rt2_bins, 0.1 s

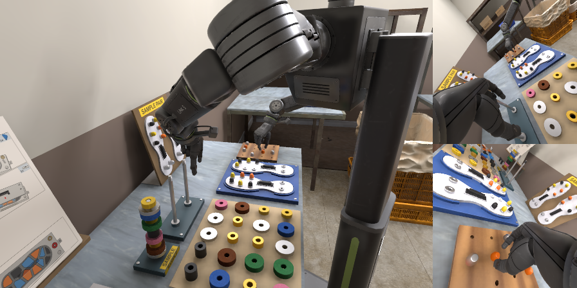R 398 -234 44, 0 1 -100, 26 96 0, 13, tips 12 21 105, 13 58 105, 6 37 62, -8 34 55, -18 33 50. L 264 341 238, 0 0 -100, -54 84 0, 38, tips 13 -5 104, 12 -73 105, 5 -36 63, -9 -33 55, -18 -33 50. Base. Camera -195 779 572, 61 -69 -40, -76 -65 -3

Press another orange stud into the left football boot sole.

0 128 128 128 128 128 128 213 128 128 128 128 128 128 128 128 128 128 128 128 128 128 128 128 128 128 128 128 128 136 128 128 128 128 128 128 128 128 128 128 128 128 128 128 128 128 128 128
